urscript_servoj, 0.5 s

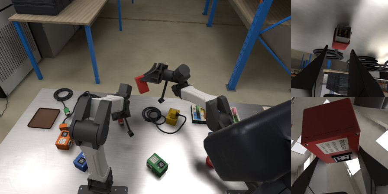R joints 30 68 42 -54 29 64, 519 160 229, -8 96 27, -81 -22 54, 55. L joints 11 3 125 18 109 26, 426 269 41, 58 22 -79, -35 94 0, 41. Camera -239 135 817, 73 1 -68, 2 -100 2
servoj([0.5248, 1.1810, 0.7401, -0.9347, 0.5113, 1.1217]) # right
rq_move(68) # right
servoj([0.1869, 0.0567, 2.1834, 0.3132, 1.9015, 0.4460]) # left
rq_move(116) # left

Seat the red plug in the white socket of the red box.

rq_move(102) # right
servoj([0.1768, 0.1163, 2.2150, 0.2186, 1.9023, 0.4358]) # left
